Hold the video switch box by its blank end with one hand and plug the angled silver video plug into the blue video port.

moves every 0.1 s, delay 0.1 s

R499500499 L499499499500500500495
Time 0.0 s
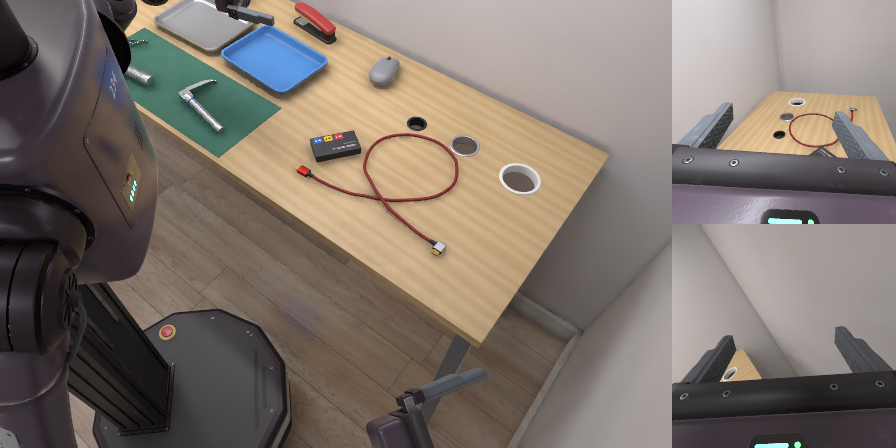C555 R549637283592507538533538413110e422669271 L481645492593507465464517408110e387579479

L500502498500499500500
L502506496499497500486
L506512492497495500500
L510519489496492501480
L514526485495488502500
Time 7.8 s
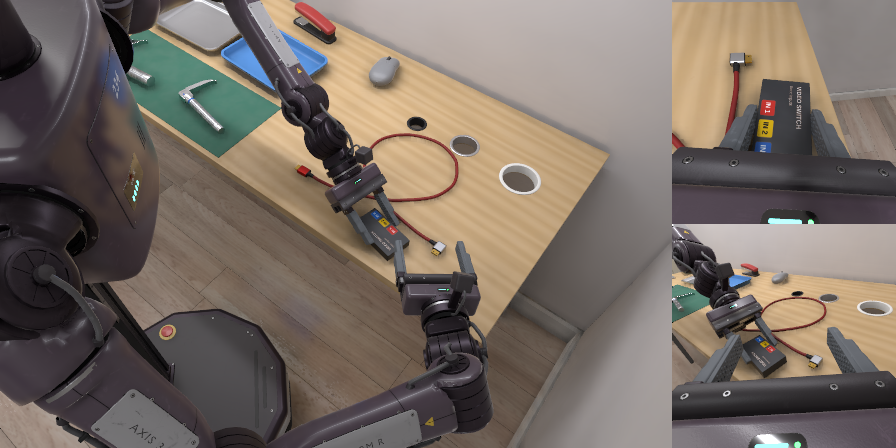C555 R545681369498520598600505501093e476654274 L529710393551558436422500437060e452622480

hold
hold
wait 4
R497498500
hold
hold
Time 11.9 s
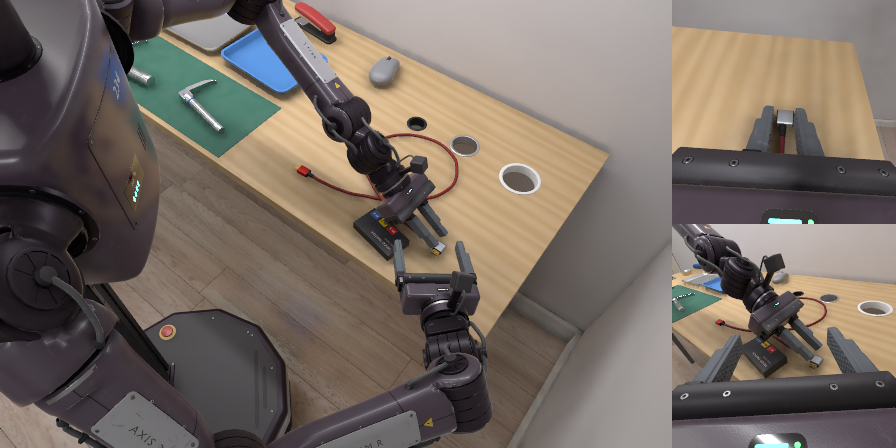C555 R544680368498520598600505501093e476654273 L556709389563558448436500423023e466627469

L498508500
L499505500
hold
hold
hold
L500496499500500501506
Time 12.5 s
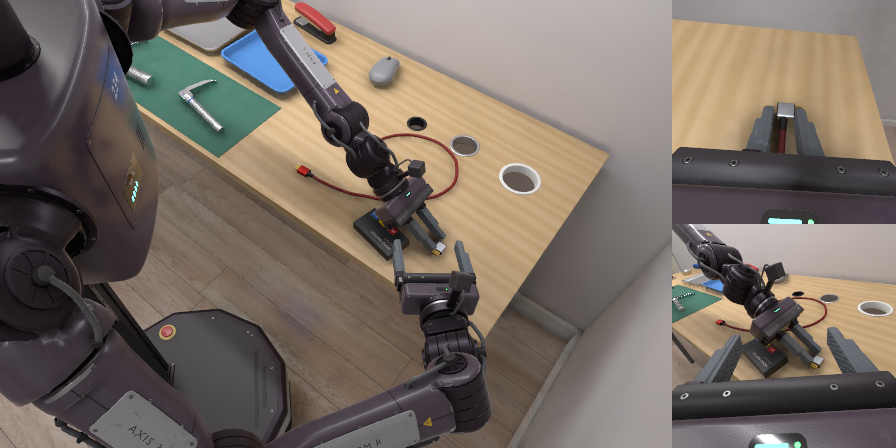C555 R544680369498520598600505501093e476654274 L556711389563557448436500423023e466628468

L499489500500500501511
L498480500
L495477502500500500520
L493480504
L492487504
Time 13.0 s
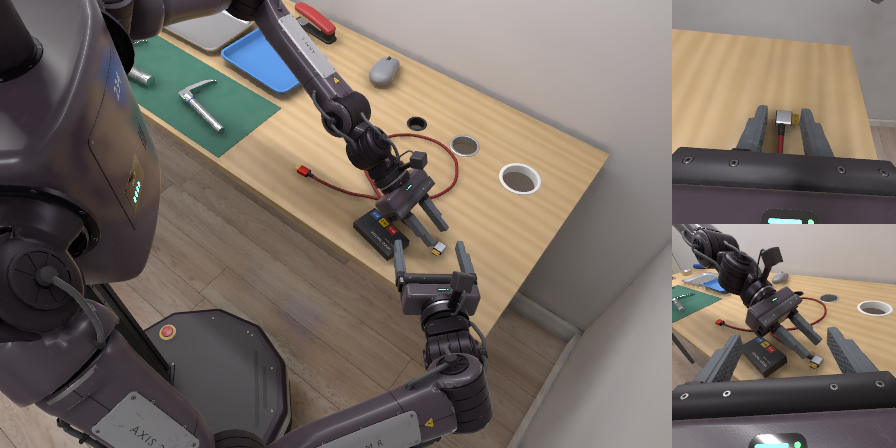C555 R544680368498520598600505501093e476654273 L555703389563558448436500423043e464624472

L495493502
hold
hold
L501505499500501499490
L503512498500501499480
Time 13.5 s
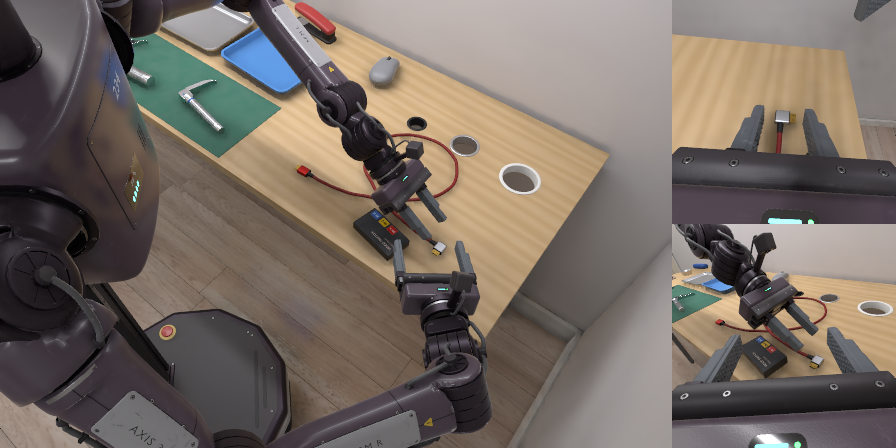C555 R544680369498520598600505501093e476654273 L553701390563558447436500423043e463623473

L503516498500501499500
L502517499
L500515499
L499511499
L499507500
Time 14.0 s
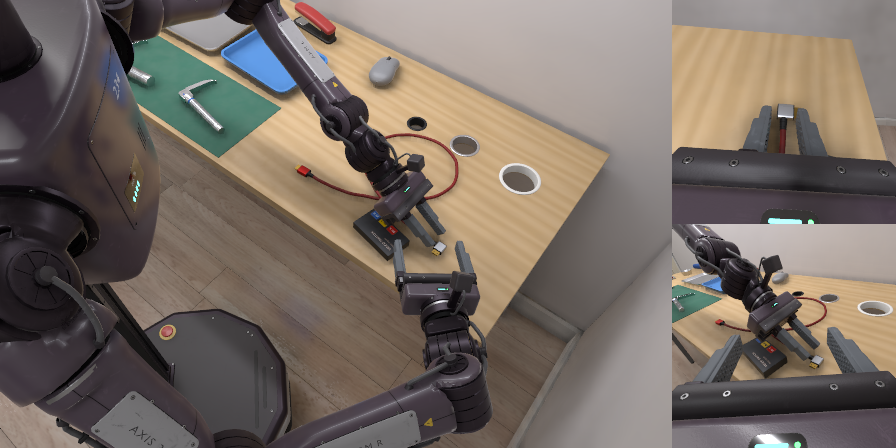C555 R544680369498520598600505501093e476654273 L555710390562557447435500424023e465628469

L499504500
hold
hold
hold
hold
L499494500501500500506
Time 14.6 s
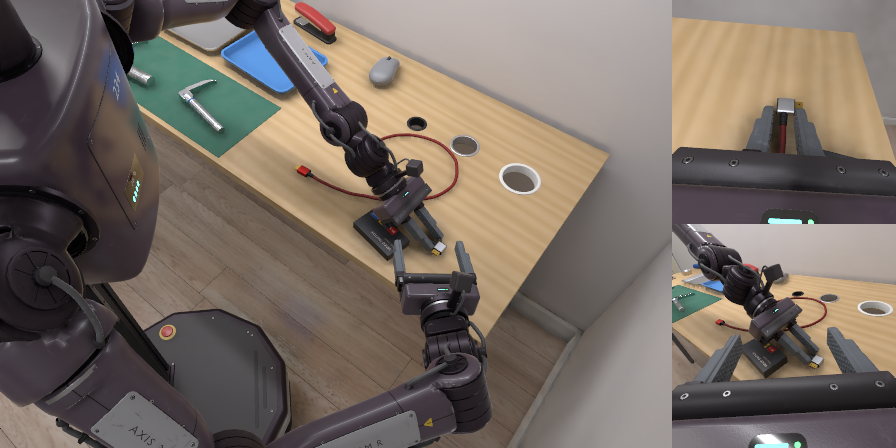C555 R544680368498520598600505501093e476654273 L555712389562557447435500424023e465629469

L499489500
L501484499500500500500
L502483498
L502492498
L502502497500499501494
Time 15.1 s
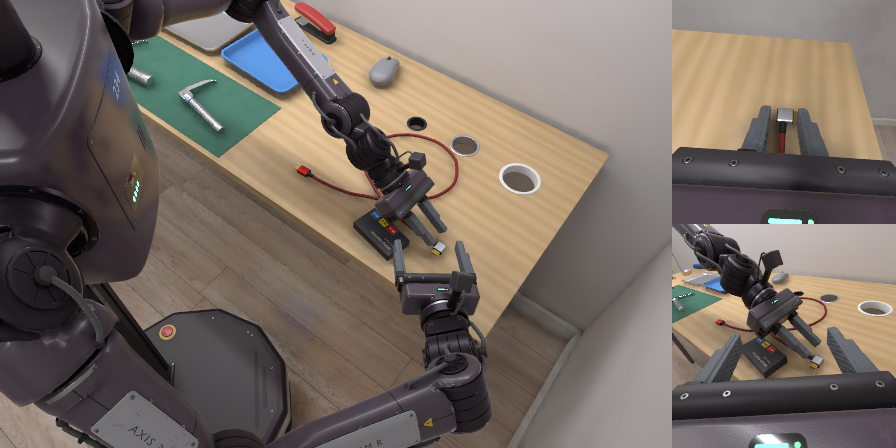C555 R544680368498520598600505501093e476654273 L556706389562557447435501424029e465626470

L501506498
L500506499500500500500
L498508500
L498510500
L499508500
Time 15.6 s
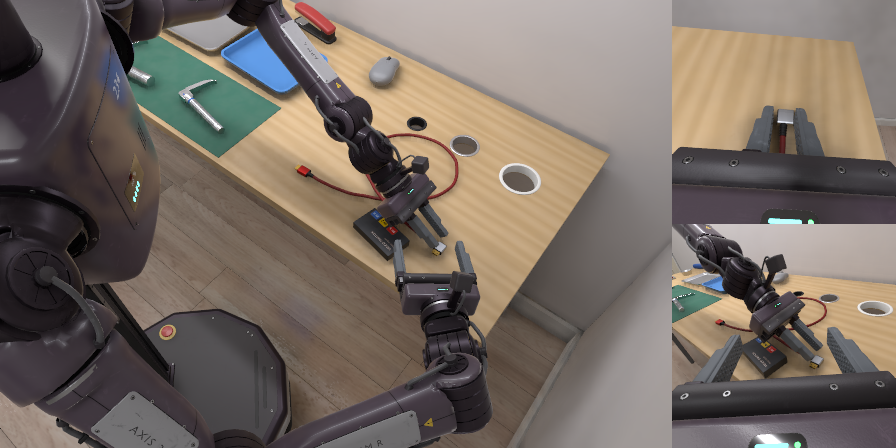C555 R544680369498520598600505501093e476654273 L556710388562558447435500424023e466628469

L499504500
hold
hold
hold
L500496499501500500506
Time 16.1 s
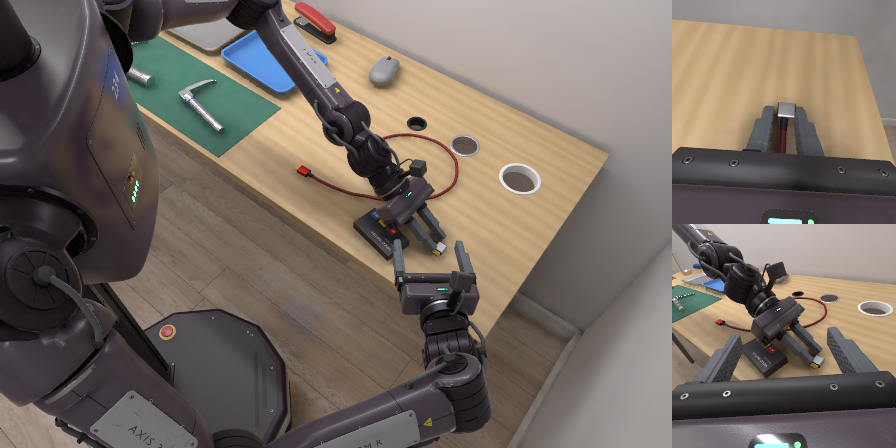C555 R544680369498520598600505501093e476654273 L556711389562557447435500424023e466629468

L499489499501500500511
L497480500e500489505
L494477502500501500517e497486508
L491481503e495490508
L491486503e495493507
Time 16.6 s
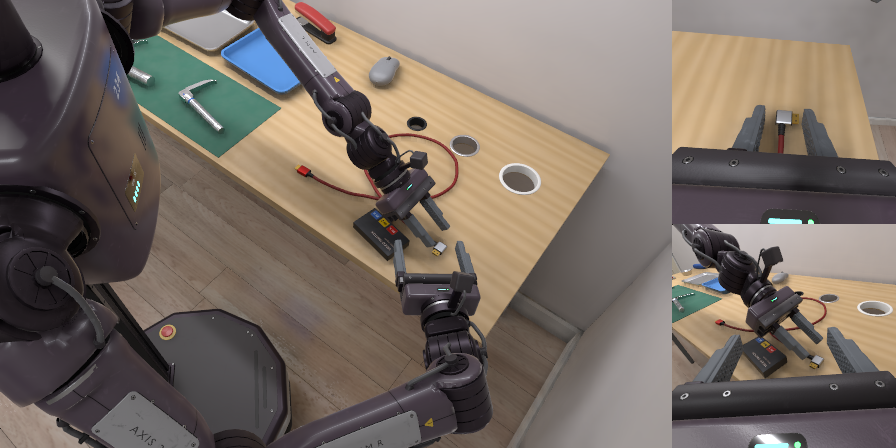C555 R544680368498520598600505501093e476654273 L555703389562558447435500424042e464623472

L494493502500501499500
L498498500
hold
hold
L502505499499499500490
